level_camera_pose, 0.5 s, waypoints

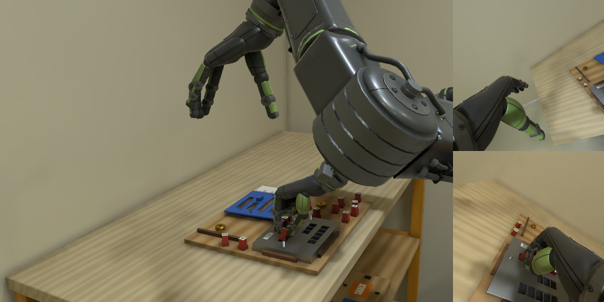R 105 459 964, -23 97 -4, -81 -17 55, 2, tips 15 35 124, 16 58 125, 6 45 62, -10 42 56, -22 42 51. L 8 146 743, 0 100 0, 91 0 -41, 96, tips 15 12 123, 21 -106 124, 4 -106 125, -13 -107 122, -28 -104 102. Base. Camera 515, -1 27 96, 100 5 0
R526615491477597496419483555002t500500500i500500500m500500500r500500500l500500500 L502537436500600500591500459096t500500500i500500500m500500500r500500500l500500500 B500500500

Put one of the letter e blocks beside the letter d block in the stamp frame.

R525617490499600501416499554000t500499500i500501500m500499501
